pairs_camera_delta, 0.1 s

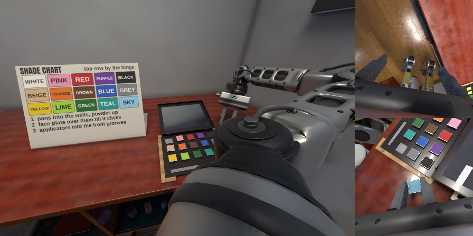R 204 21 496, -31 95 6, -84 -31 45, 27. L -422 89 41, 0 82 57, 50 -49 72, 110. Base. Head -60 34. Camera 350, 0 -82 -57

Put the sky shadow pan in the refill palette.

R: position x=-15 y=+19 z=-28 rotation rx=+0.0 ry=-12.0 rz=-8.2 grip=-27 | L: position x=+0 y=+0 z=+0 | base forward=+0 left=+0 turn_left=+0.0 | head pan=+0.1 tilt=-0.1
